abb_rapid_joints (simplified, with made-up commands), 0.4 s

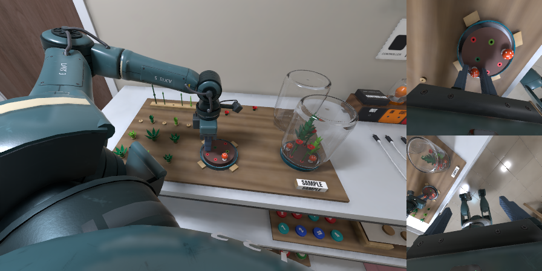R joints 154 13 -126 73 -28 100 -136, 408 -85 1274, 0 0 -100, 0 -100 0, 110. L joints 109 75 -124 119 -93 74 -1, 371 341 872, 0 0 -100, -69 -72 0, 28. Torso joints 365. Base. Head 47 44. Camera 86 60 1296, 49 52 -70, 73 -69 0
T_ROB_R: MoveAbsJ [154.4,12.9,-125.7,72.5,-28.4,100.3,-135.6], v10, fine, tool0;
T_ROB_R: g_MoveTo 110.0;
T_ROB_L: MoveAbsJ [109.3,74.8,-123.8,118.9,-92.9,74.1,-1.0], v10, fine, tool0;
T_ROB_L: g_MoveTo 27.8;
Set_torso [364.8];
Set_base [0.0,0.0,0.0];
Set_head [46.8,44.1];

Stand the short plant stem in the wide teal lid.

T_ROB_R: MoveAbsJ [154.4,12.8,-125.7,72.5,-28.4,100.3,-135.6], v10, fine, tool0;
T_ROB_L: MoveAbsJ [113.3,77.4,-119.7,113.4,-88.2,81.3,-6.0], v150, fine, tool0;
T_ROB_L: g_MoveTo 21.6;
Set_base [-0.1,0.0,0.0];
